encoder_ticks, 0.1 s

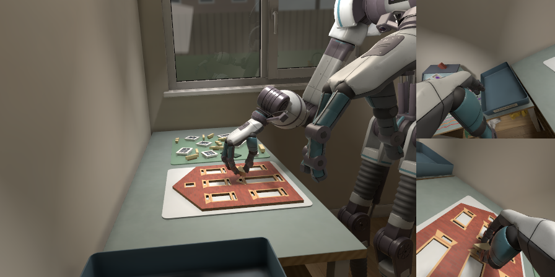R joints 23 16 -36 107 -5 -85 48, 613 -51 63, 2 0 -100, 98 -18 2, 16, tips 22 40 153, 31 76 154, 6 77 154. L joints 32 58 -15 102 52 -73 19, 673 484 281, 0 0 -100, -100 0 0, 119, tips 21 13 152, 30 -130 154, 6 -130 154. Torso joints 569. Base. Camera 977 780 418, -28 -92 -26, -95 30 -5
2312,2234,1634,3270,1993,1085,2599,16,22,40,153,31,76,154,6,77,154,2413,2711,1879,3212,2638,1215,2265,119,21,13,152,30,-130,154,6,-130,154,569,0,0,2048

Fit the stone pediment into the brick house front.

2310,2229,1629,3258,1983,1094,2606,1,22,53,149,30,68,152,6,73,152,2414,2711,1880,3213,2639,1215,2266,119,21,13,152,30,-130,154,6,-130,154,568,0,0,2048
